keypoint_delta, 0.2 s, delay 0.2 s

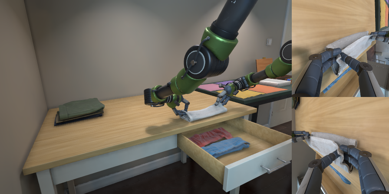R 422 323 953, -69 72 -12, 56 63 54, 0, tips 0 -5 143, 12 7 145, -12 8 145. L 201 322 853, 57 71 40, 78 -63 2, 0, tips 0 4 142, 12 -6 144, -12 -6 145. Base. Camera 1184, -1 26 97, 100 5 0

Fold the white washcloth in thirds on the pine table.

R497506508500497494503499488t500520488i500482491m500483491 L494506507504498496507500490t500482489i500515492m500516492 B500500500
